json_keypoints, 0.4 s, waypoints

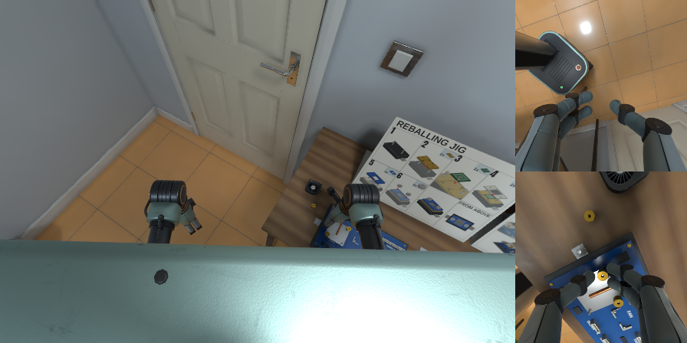R 331 -258 50, 0 0 -100, 57 -82 0, 16, tips 0 -17 146, 12 16 147, -12 16 147. L 307 231 82, -3 3 -100, 77 64 -1, 24, tips 0 21 145, 12 -20 147, -12 -20 146. Base. Camera 113 1 872, 44 1 -90, 3 -100 0
{"right": {"points": [331.4, -258.8, 169.9, 320.8, -243.6, 50.0, 341.5, -273.2, 49.9], "thumb": [0.0, -17.1, 145.6], "index": [11.5, 16.0, 146.8], "middle": [-11.5, 16.1, 146.6]}, "left": {"points": [310.6, 228.0, 201.6, 323.4, 245.2, 81.6, 289.9, 217.0, 81.9], "thumb": [0.0, 20.9, 145.2], "index": [11.5, -19.8, 146.6], "middle": [-11.5, -20.3, 146.5]}, "base": [0.0, 0.0, 0.000]}

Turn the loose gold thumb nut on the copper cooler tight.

{"right": {"points": [331.1, -260.5, 170.6, 312.1, -259.8, 50.7, 348.7, -261.0, 50.5], "thumb": [0.0, -17.1, 145.9], "index": [11.5, 16.3, 146.9], "middle": [-11.5, 16.4, 145.9]}, "left": {"points": [310.3, 228.1, 201.7, 323.2, 245.4, 81.6, 289.6, 217.0, 82.0], "thumb": [0.0, 21.0, 145.2], "index": [11.5, -20.0, 146.8], "middle": [-11.5, -19.9, 146.6]}}
